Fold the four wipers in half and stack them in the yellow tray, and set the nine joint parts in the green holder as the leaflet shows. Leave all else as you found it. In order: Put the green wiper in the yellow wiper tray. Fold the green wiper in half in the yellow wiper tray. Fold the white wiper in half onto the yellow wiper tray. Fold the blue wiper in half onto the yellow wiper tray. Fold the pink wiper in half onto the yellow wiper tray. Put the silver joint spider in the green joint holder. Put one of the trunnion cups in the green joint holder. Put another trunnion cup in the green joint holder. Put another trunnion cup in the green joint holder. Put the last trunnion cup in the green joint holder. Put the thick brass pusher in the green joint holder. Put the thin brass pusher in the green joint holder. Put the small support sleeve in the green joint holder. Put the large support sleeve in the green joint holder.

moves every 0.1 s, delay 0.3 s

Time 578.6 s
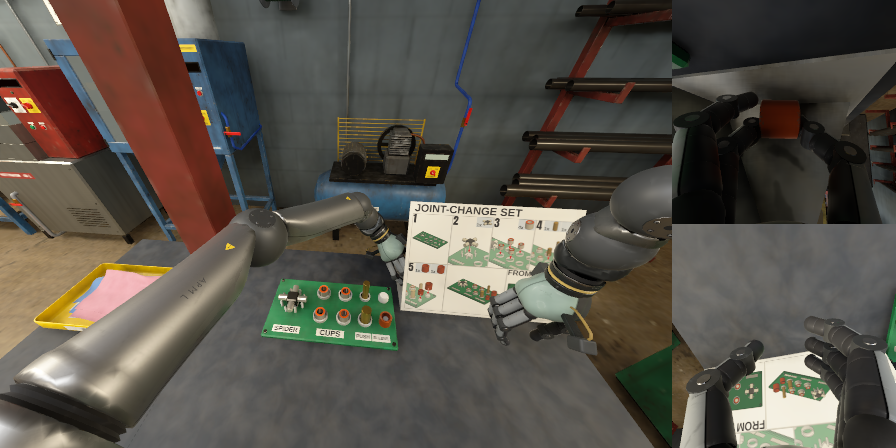C537 R588607305500600500403500523042t500470645i523529647m500529646r477529647e635523250 L559631365567567468543500590016t500517646i523466646m500483648r477466646e466561322 E506537

L496498499
L493498500
L490498503
L486498504
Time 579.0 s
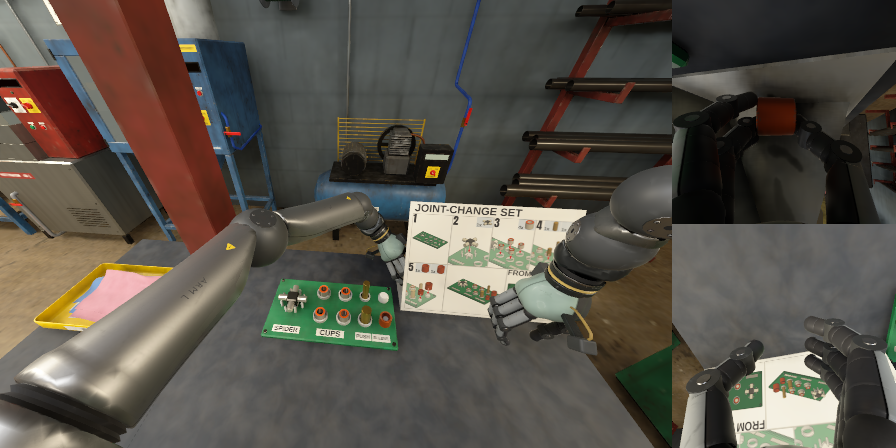C537 R588607305500600500403500523042t500470645i523529647m500529646r477529647e635523250 L559631365567567468543500590016t500514646i523465646m500480648r477466646e465561322 E506537

L484498505
L484497505
L484497506
L484497505
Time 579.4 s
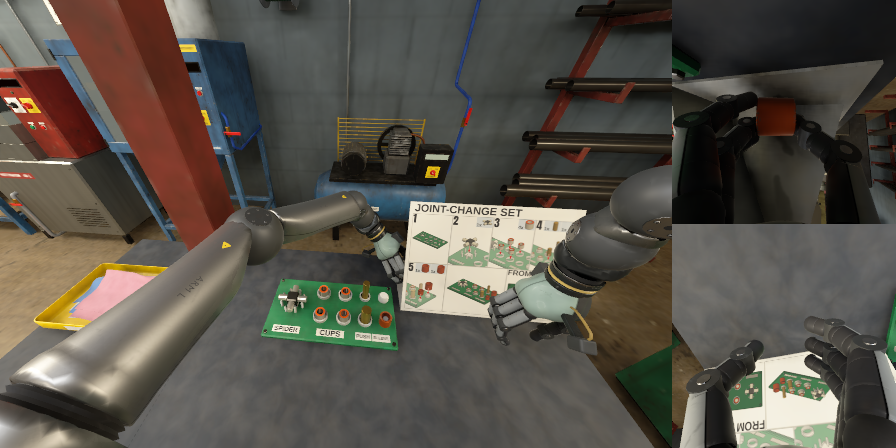C537 R588607305500600500403500523042t500470645i523529647m500529646r477529647e635523250 L555631366567567468543500590016t500514646i523465646m500480648r477466646e463561323 E506537

L483496505
L483494505
L484493506
L485493506
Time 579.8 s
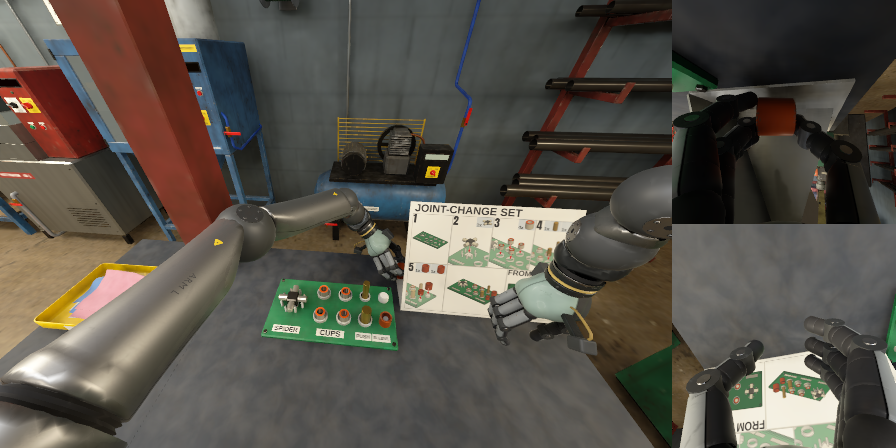C537 R588607305500600500403500523042t500470645i523529647m500529646r477529647e635523250 L548630370567567468543500590016t500514646i523465646m500480648r477466646e458559324 E506537

L486493505
L486493504
L488494503
L491495502
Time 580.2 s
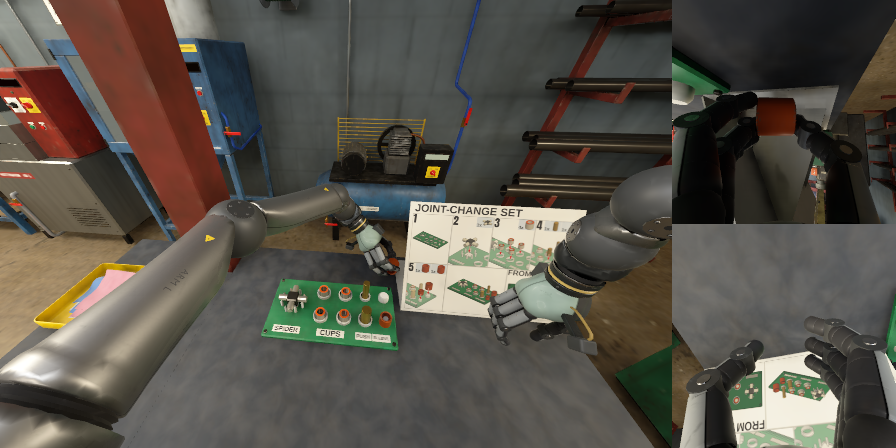C537 R588607305500600500403500523042t500470645i523529647m500529646r477529647e635523250 L542628373567567468543500590016t500514646i523465646m500480648r477466646e456558325 E506537

L494496500
L497497499
hold
hold
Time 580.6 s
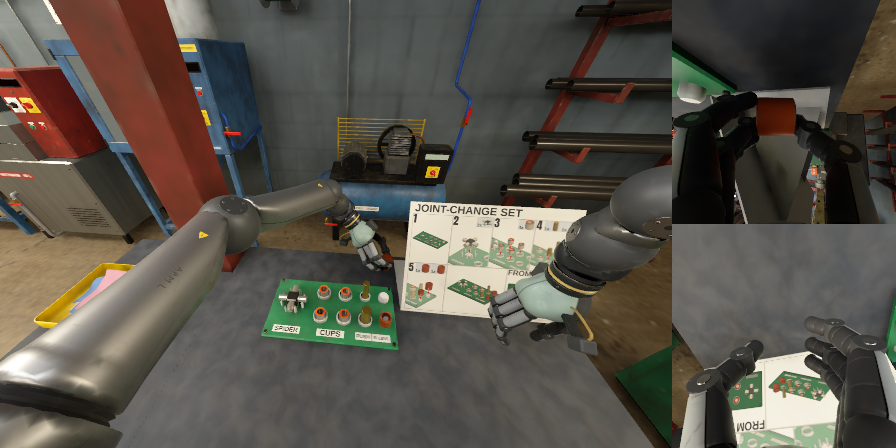C537 R588607305500600500403500523042t500470645i523529647m500529646r477529647e635523250 L538626375567567468543500590016t500514646i523465646m500480648r477466646e453556325 E506537

hold
L493495499501501500500
L486491499502502501500
L478486499503504501500
